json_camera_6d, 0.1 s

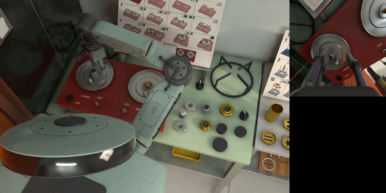R -191 -127 1246, 5 49 87, 55 71 -43, 50. Base. Camera 1918, -5 -49 -87
{"arm": {"position": [-0.191, -0.127, 1.246], "rotation": [0.832, -0.501, 0.238, 0.553, 0.714, -0.429], "gripper": 0.050}, "base": [0.000, 0.000, 0.000]}

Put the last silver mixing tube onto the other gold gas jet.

{"arm": {"position": [-0.139, -0.115, 1.236], "rotation": [0.830, -0.502, 0.243, 0.556, 0.709, -0.433], "gripper": 0.050}, "base": [0.000, 0.000, 0.000]}
